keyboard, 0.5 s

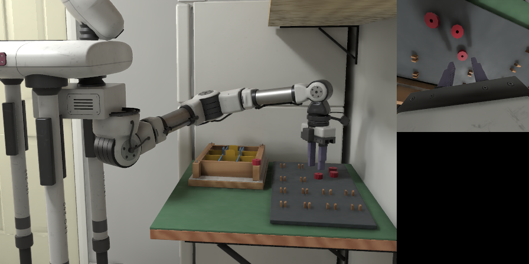R 357 364 1419, -1 100 0, 37 0 -93, 39. Base. Camera 1303, 0 18 98, 100 1 0

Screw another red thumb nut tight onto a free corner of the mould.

> d6 f8 w2
